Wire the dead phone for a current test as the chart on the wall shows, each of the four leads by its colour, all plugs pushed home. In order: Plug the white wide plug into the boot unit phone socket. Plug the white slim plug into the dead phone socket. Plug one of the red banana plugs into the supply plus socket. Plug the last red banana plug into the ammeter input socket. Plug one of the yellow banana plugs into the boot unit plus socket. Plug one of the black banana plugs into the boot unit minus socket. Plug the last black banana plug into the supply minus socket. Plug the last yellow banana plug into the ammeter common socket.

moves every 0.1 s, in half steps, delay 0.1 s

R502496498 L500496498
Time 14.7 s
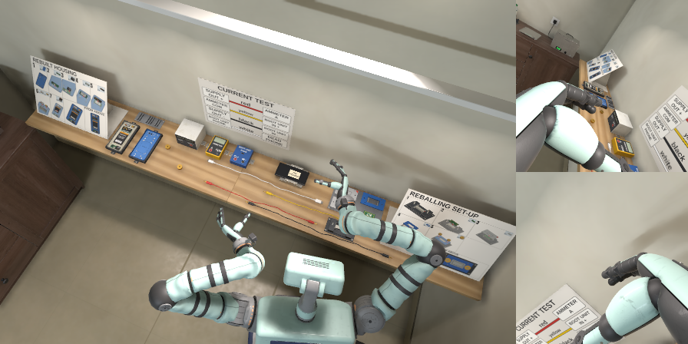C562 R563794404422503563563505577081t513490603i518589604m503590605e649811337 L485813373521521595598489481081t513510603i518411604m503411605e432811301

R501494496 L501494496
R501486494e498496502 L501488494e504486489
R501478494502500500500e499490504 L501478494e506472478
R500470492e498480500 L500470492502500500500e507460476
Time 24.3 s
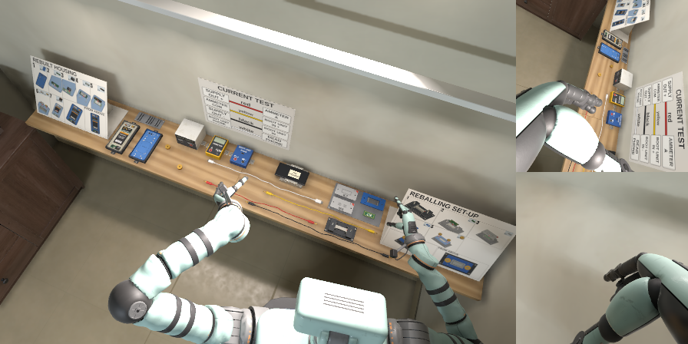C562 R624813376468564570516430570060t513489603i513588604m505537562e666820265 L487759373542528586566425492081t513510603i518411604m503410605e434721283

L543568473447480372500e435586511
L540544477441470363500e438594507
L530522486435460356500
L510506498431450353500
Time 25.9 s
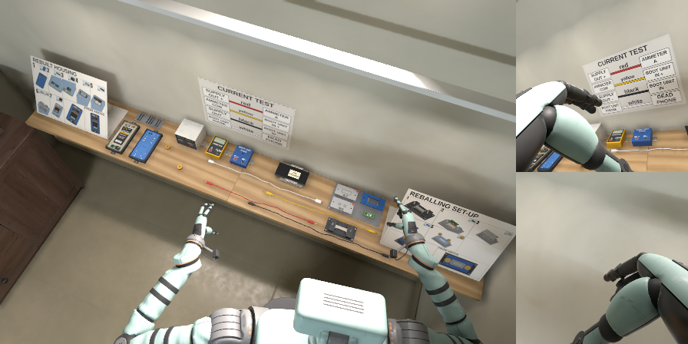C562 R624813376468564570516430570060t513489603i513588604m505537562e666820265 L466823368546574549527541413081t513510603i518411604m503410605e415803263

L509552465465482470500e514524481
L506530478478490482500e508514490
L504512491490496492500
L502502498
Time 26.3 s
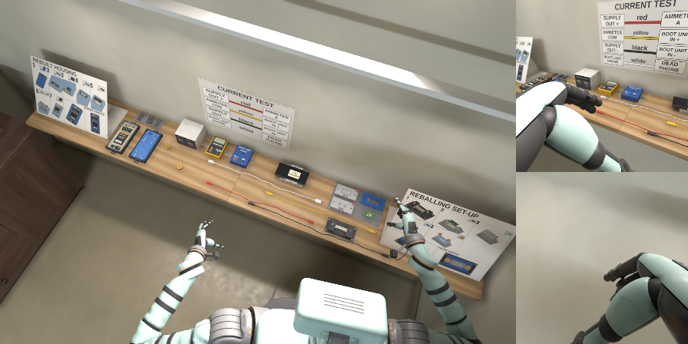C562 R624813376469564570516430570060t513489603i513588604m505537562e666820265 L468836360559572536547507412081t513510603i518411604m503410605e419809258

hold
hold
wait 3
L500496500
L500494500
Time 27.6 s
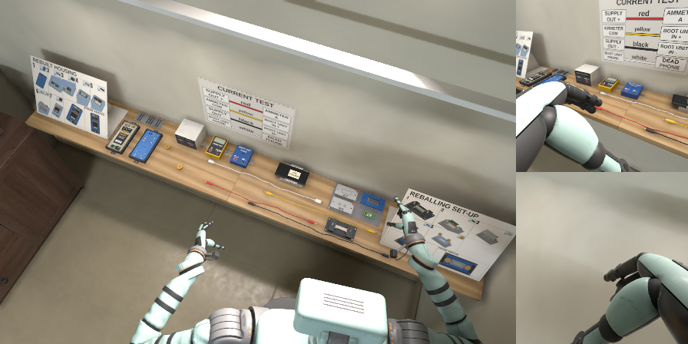C562 R624813376469564570516430570060t513489603i513588604m505537562e666820265 L468836360559573536547505412081t513510603i518411604m503413605e419809258

Li496500500m501547471
Li497500500m502538460
Li498500500m502518467
hold
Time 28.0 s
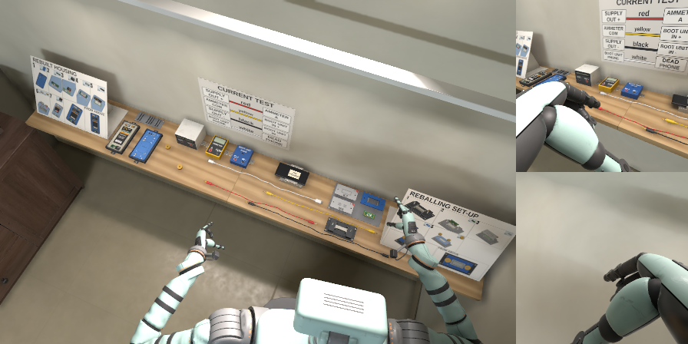C562 R624813376469564570516430570060t513489603i513588604m505537562e666820265 L468836360559573536547505412062t513510603i514411604m505461573e419809258

hold
hold
R505512483487504507500t500505501i500494501 L511524504498498500500t500495501i500505501
R510526467477508515500t500509500i500489495 L522552508496494501500t500491500i499510498
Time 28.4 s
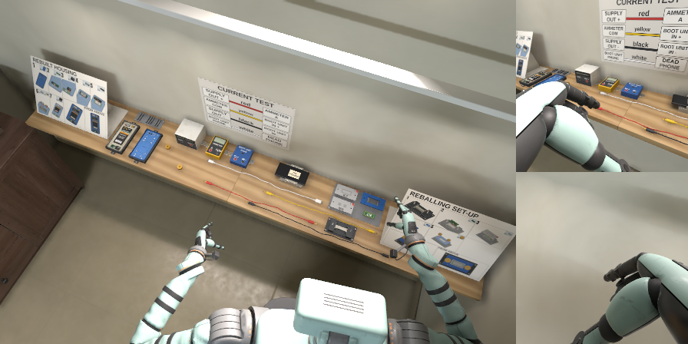C562 R624814375468564570517431571060t513490603i513588604m505537562e666820265 L468837360559573536547505412061t513510603i513411604m505464563e419809258

R504498497500500500500t500512495i500488492 L501490496500500500500t500488496i500511496
R505498495t500513489i500491489 Lt500487489i500512489
Rt500512487i500492488 Lt500488487i500511488
Rt500511490i500490493 Lt500490490i500510491
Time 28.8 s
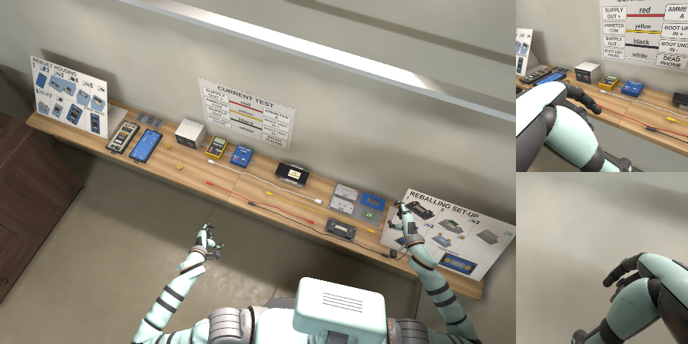C562 R624814375468565569517432572038t513505598i513573597m505537562e667820264 L468838360559573536547505412038t513495598i513427598m505464563e419811258

R504498497t501511495i501489496 Lt501489495i501510496
Rt501510498i501491499 Lt501490498i501509499
Rt501511499i501495500 Lt501489499i501508500
Ri501495500
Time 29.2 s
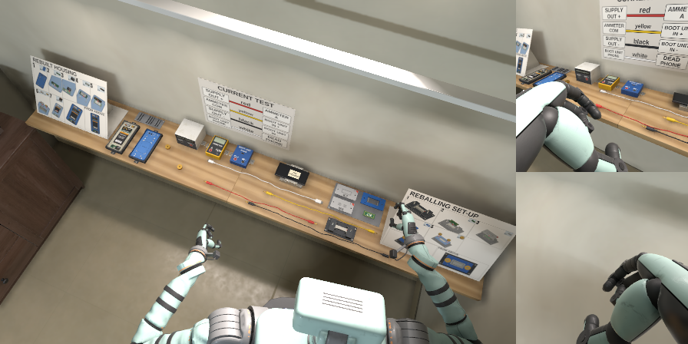C562 R624814375468565569517432572019t514517591i514561591m505537562e667820264 L468838360559573536547505412020t514483591i514439592m505464563e419811258

Rt500501500i500498500 Lt500497500i500501500
Rt500502499i501491497m500500498 Lt500498499i501508497m500500498
Rt500496500i500498500m500499500 Lt499504500i500502500m500499500
Rt500501500m500500501 Lt500499500
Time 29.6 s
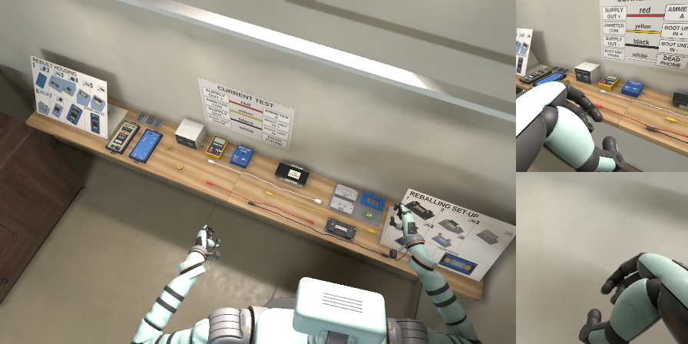C562 R624814375468565569517432572011t514522590i515555590m505537562e667820264 L468838360559573536547505412011t514478590i515445590m505464562e419811258

Rt501507498i501494498m500500499 Lt501494498i501506498m500500499
Rt501502501i500501501m500501500 Lt501498500i500499500m500500501 B505505493
Rt500500501 B516515479
Rt500498501m500500501 Lt500502501i499496502m500500501 B525523466
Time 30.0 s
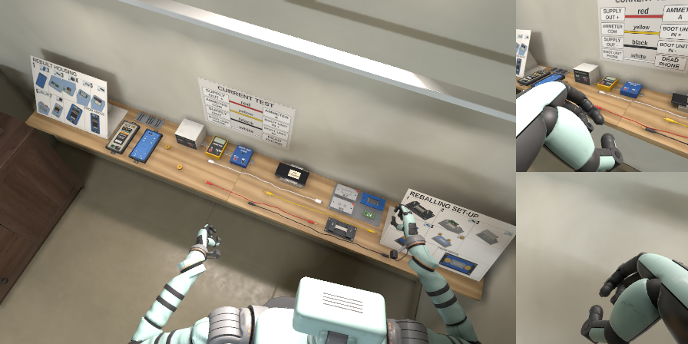C562 R625814374469565570518432571007t515525590i515553590m505537561e666820264 L469837362559573535546505411008t515475590i515447590m505463562e418811260

B528525462
B525522467
R495498507 B515514480
B505506491
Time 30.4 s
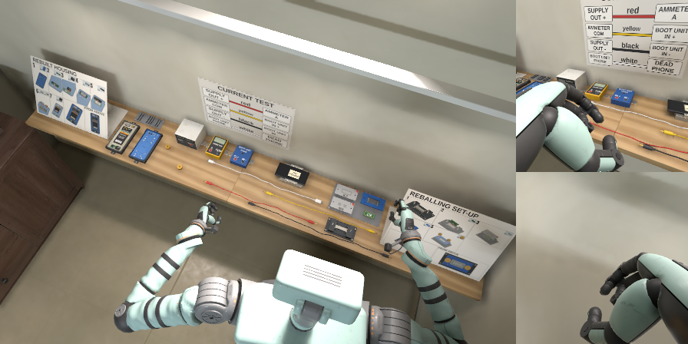C562 R624814381477566572525433570010t515523590i515556592m505537562e656820264 L468839384563573528537504407011t515477590i514444592m505463563e409811286

B502503489
B504504479
B507507468
B510510457
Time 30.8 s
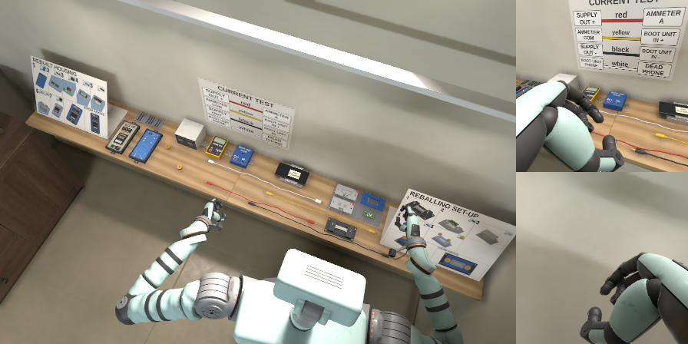C562 R630814373480564574529432567010t515523590i515556592m505537562e653819259 L475836385563573526532506405011t515477590i514444592m505463563e408811293

B513513448
B516515441
B517517434
B517517429
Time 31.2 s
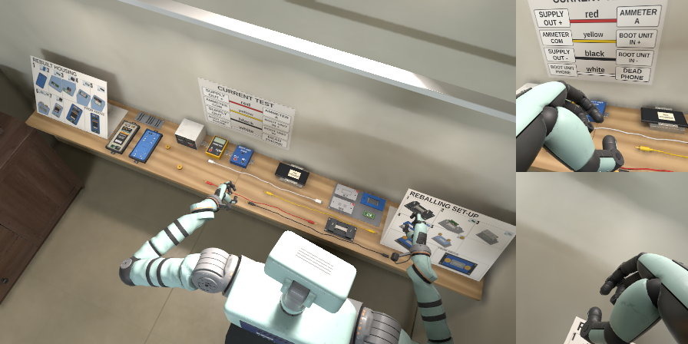C562 R638814367493565575540432562010t515523590i515556592m505537562e644820250 L487838405567573514515504401011t515477590i514444592m505463563e407811320

B518517425
B519518424
B519518424
B519518425
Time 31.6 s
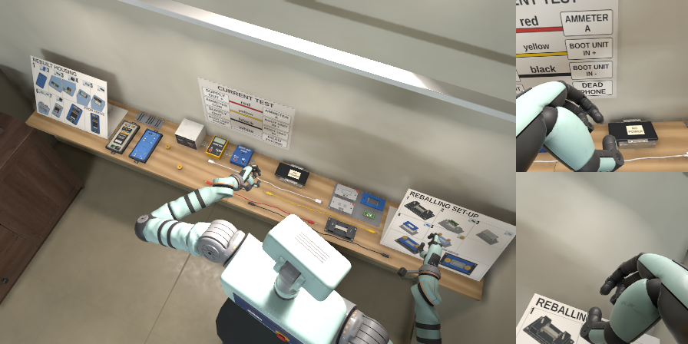C562 R649814348511565575553432551010t515523590i515556592m505537562e627820235 L511837420568573498492505400011t515477590i514444592m505463563e412811358

B518517428
B517516434
B515515440
B513513447
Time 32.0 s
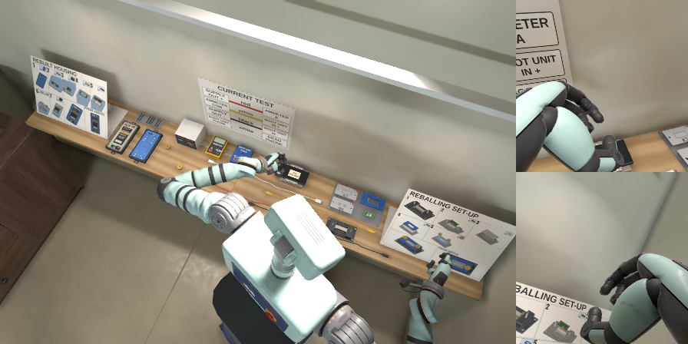C562 R655814333527565571563432538010t515523590i515556592m505537562e608820225 L535838433567573483471505404011t515477590i514444592m505463563e426811392

B511510456
B508508467
B505506477
B503503488
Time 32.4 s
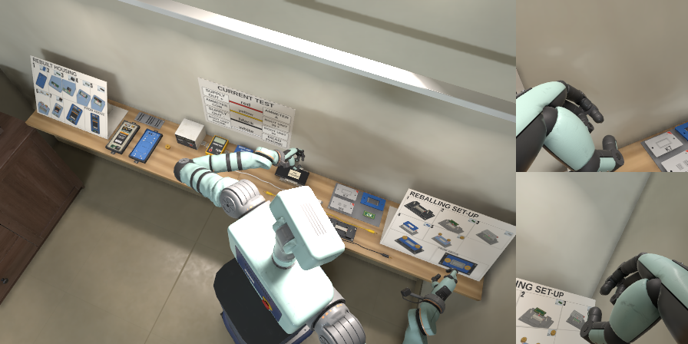C562 R657814322535565567567432530010t515523590i515556592m505537562e596820221 L551838436564573475459505409011t515477590i514444592m505463563e439811412

hold
hold
hold
hold
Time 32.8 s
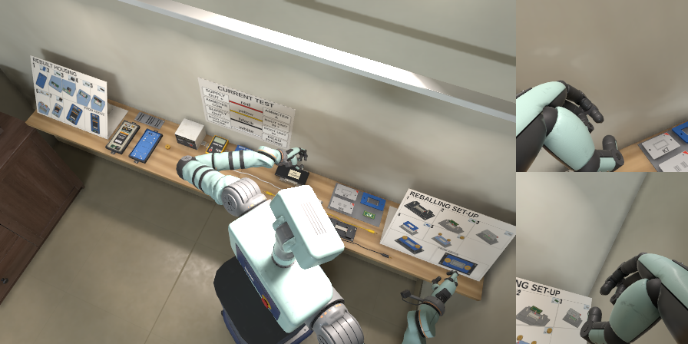C562 R657814321536565567568432529010t515523590i515556592m505537562e594820220 L552837436564573474458505409011t515477590i514444592m505463563e441811415

hold
hold
L507530496
L514564489500500502500
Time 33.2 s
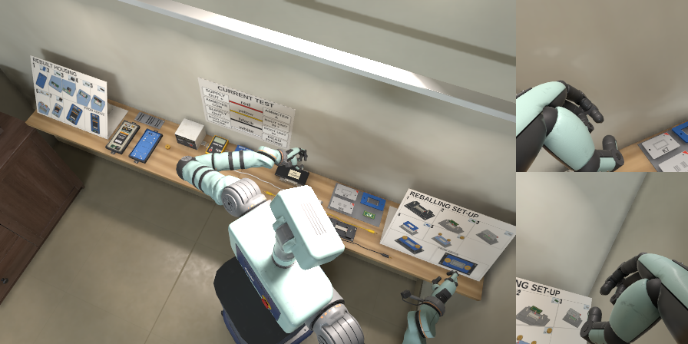C562 R657814321536565567568432529010t515523590i515556592m505537562e594820220 L552838436564573474458505409011t515477590i514444592m505463563e441811415

L517578484501498504500
L519582484501496506500
L519582484499496506500
L517584484500498508500
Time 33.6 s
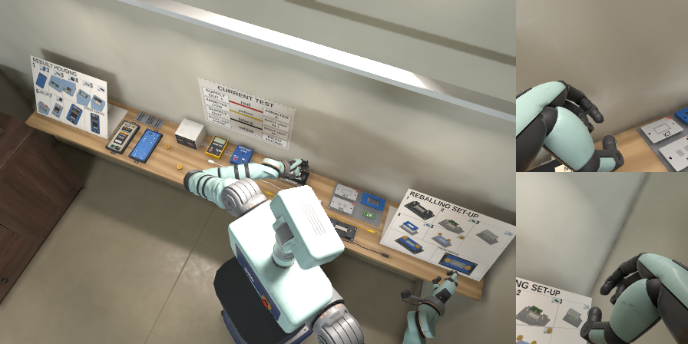C562 R657814321536565567568432529010t515523590i515556592m505537562e594820220 L556857433562575476459504409011t515477590i514444592m505463563e446824408

L517584484502498508500
L520584486501496506500
L518584486500496508500e535538470
L518584486500496508500e536532476
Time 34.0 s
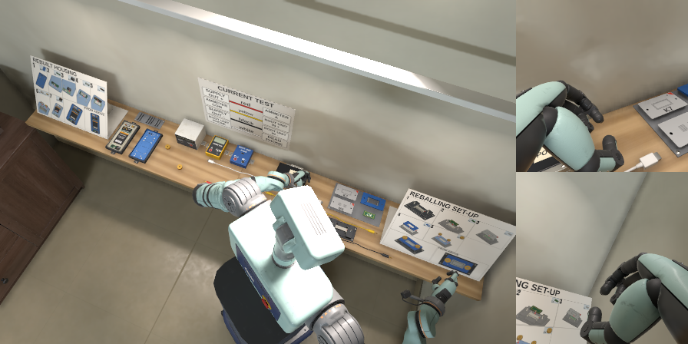C562 R657814321536565567568432529010t515523590i515556592m505537562e594820220 L561877429558578477461502408011t515477590i514444592m505463563e454835400

L516576489500498508500e535530474
L512564491499498506500e532526477
L507536494e518514486
Le505504495
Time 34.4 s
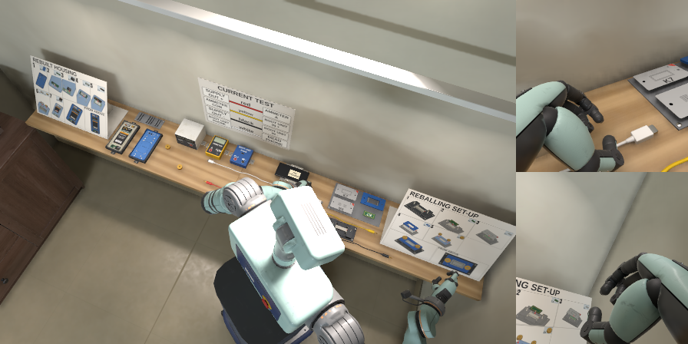C562 R657814320536565567568432529010t515523590i515556592m505537562e594820220 L564893427555581478463500407011t515477590i514444592m505463563e461841395

hold
hold
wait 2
L500498502
L499498504
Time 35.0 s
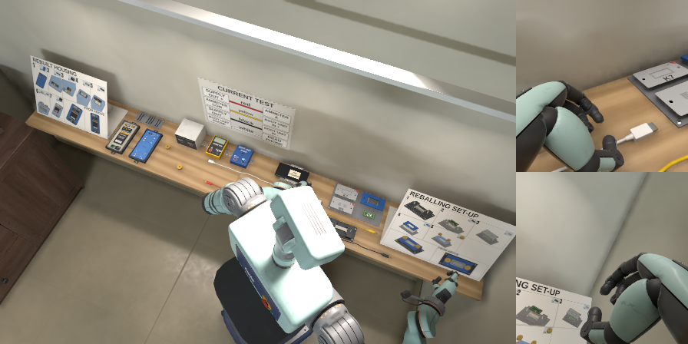C562 R657814320536565567568432529010t515523590i515556592m505537562e594820220 L564893427555581478463500407011t515477590i514444592m505463563e462842394

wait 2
L500498500
hold
L511504496t500502500i500498500
L532516487
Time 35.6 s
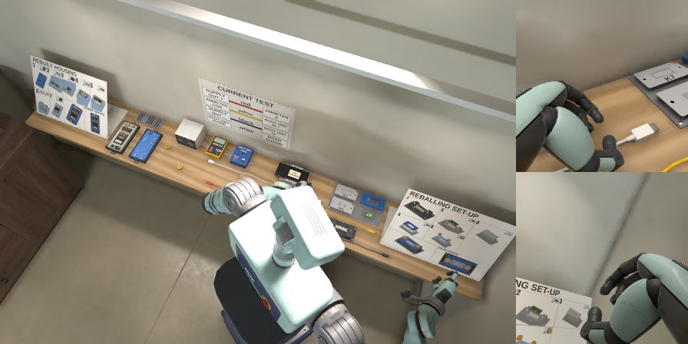C562 R657814320536565567568432529010t515523590i515556592m505537562e594820220 L564893427555581478463500407011t515477590i514444592m505463563e462842394

L541526481502500502500
L534528485
L522526489
L513522493
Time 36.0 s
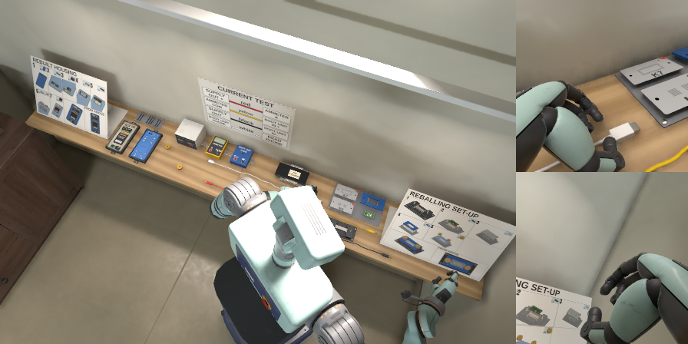C562 R657814320536565567568432529010t515523590i515556592m505537562e594820220 L572899424554581479463500407014t514479590i514442592m505463563e470846391

L505518497
L502514500
L502508500
hold
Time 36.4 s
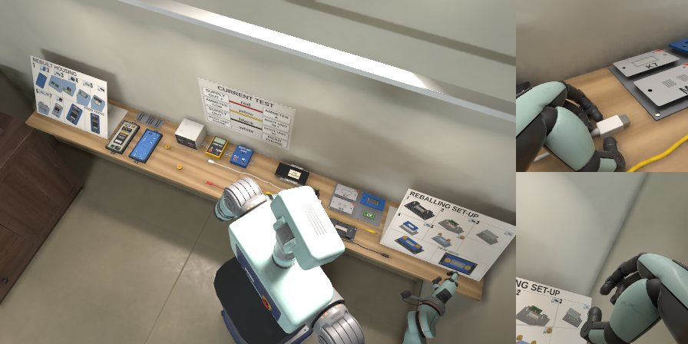C562 R657814320536565567568432529010t515523590i515556592m505537562e594820220 L574903423555581479463501407014t515479590i514442591m505463562e473847389

Lt499501501
Li499500501
Lt498501501
L500504500t499496501i500504501
L500502500
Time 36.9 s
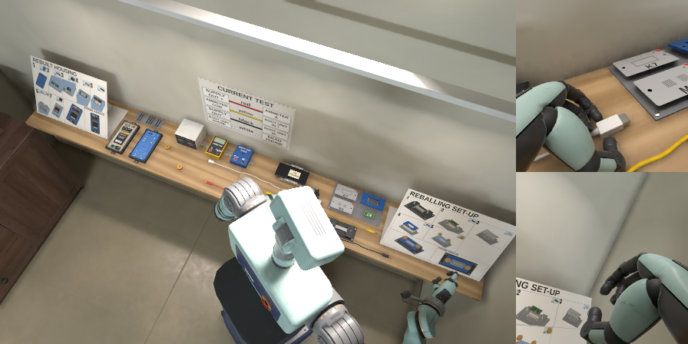C562 R657814320536565567568432529010t515523590i515556592m505537562e594820220 L574903423554581479463501407014t515479590i514442591m505463562e474847389

Li501505500
Lt500497500i501505500
L498498502i500505500
L498492502t499498500i500505500
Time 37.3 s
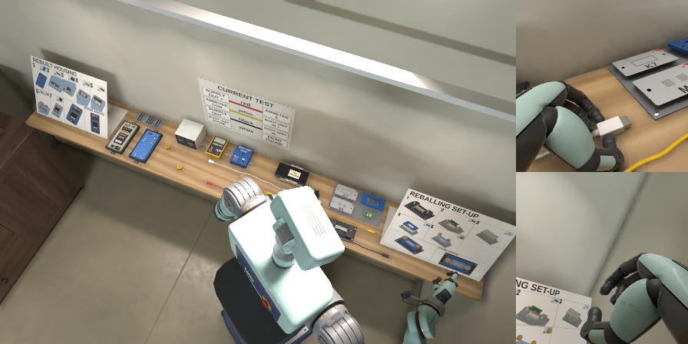C562 R657814320536565567568432529010t515523590i515556592m505537562e594820220 L574903423554581479463500407007t515475590i515448591m505463562e474847389

L496482503t499502500i500501500
L492474502t500499498i501502498m500500499
L488466502i500501498m500500497e480492510
L487456505t500496499i500503499e477488515
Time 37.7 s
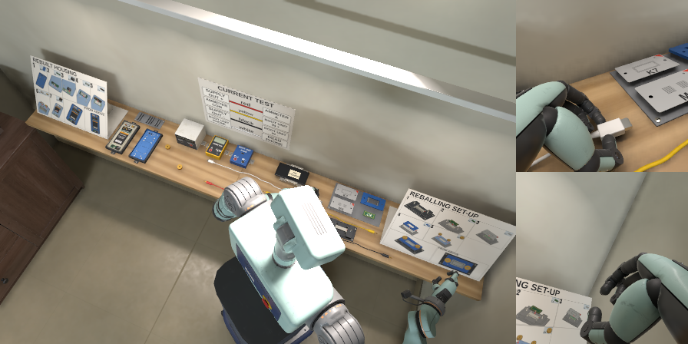C562 R657814321536565567568432529010t515523590i515556592m505537562e594820220 L573899424554581479463500407007t515476590i515450591m505463562e472847389

L491460504t500497500i500502500m500500497e484492510
Lt500498500m500500497e493496504
hold
L500498500t500497499i500503499m500500498
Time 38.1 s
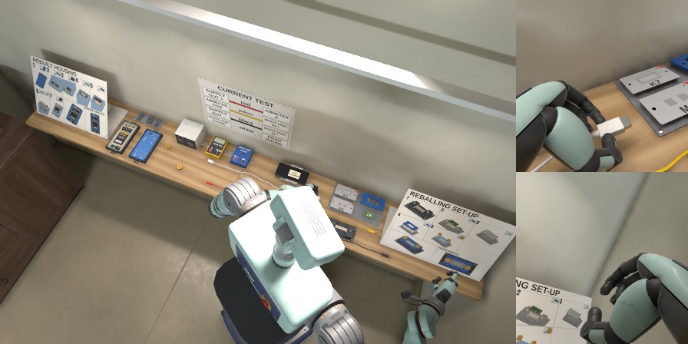C562 R657814320536565567568432529010t515523590i515556592m505537562e594820220 L571893424554581479463501407006t515475590i515449592m506463558e468845392

hold
L496494503503506505500t501496499i501504498m500500498
L493486506507516515500
L488480509510522520500i501505498m500500498
L482478514513526522500t500495498m500499498
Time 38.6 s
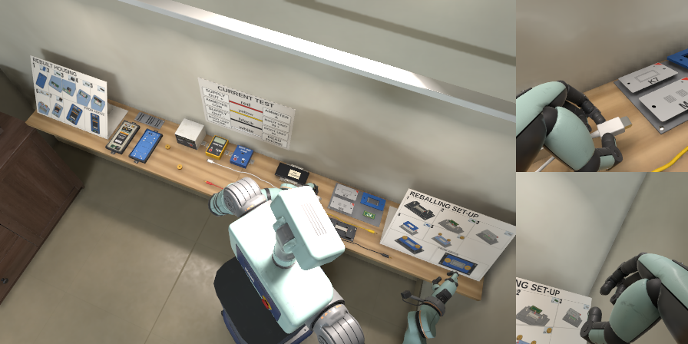C562 R657814320536565567568432529010t515523590i515556592m505537562e594820220 L570892424548585478458501409006t515475590i515450592m506463556e468844396

L475478517515526523500t500496498
L470478521515526523500t500495498m500499498
L462478524517526521500m500500499
L457478529518526519500i501505497
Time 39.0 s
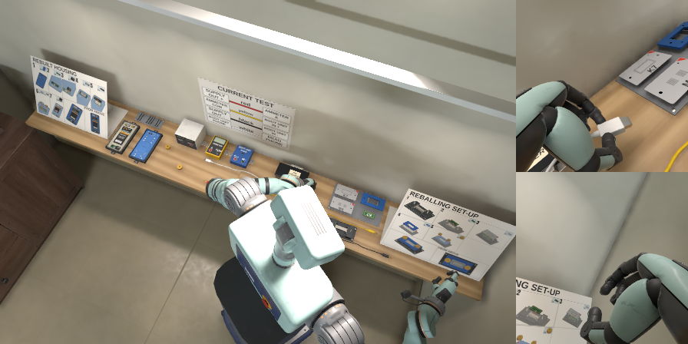C562 R657814321536565567568432529010t515523590i515556592m505537562e594820220 L565888428529594481441502420006t515474590i515450592m506462554e465836408

L451480531518526519500i501505498e473440555
L448480533518526519500
L442480537520526518500
L439482539522524516500
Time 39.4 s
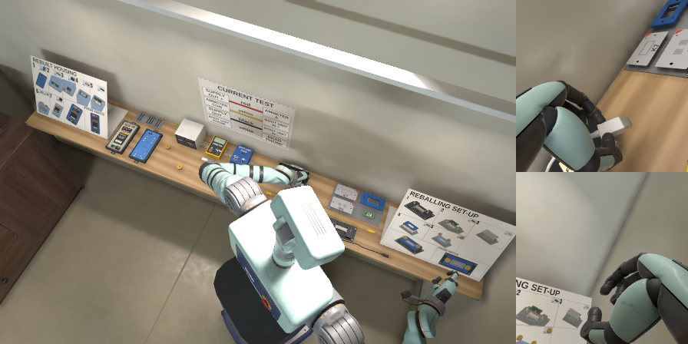C562 R657814321536565567568432529010t515523590i515556592m505537562e594820220 L552883436510599493424503436006t515474590i515450592m506462553e457820422

L437482540521524514500
L435482540523526514500
L431484543525526513500t501496499
L431486543525524511500t501495498
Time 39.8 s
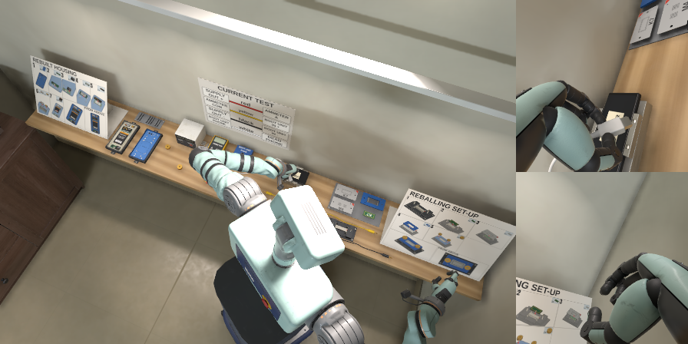C562 R657814321536565567568432529010t515523590i515556592m505537562e594820220 L539880445500600508413504450006t515474590i516450592m506462553e450808426

L431488543525524511500t501496498
L430490545524524509500
L430492545526524507500
L433492542528526506500t500495498
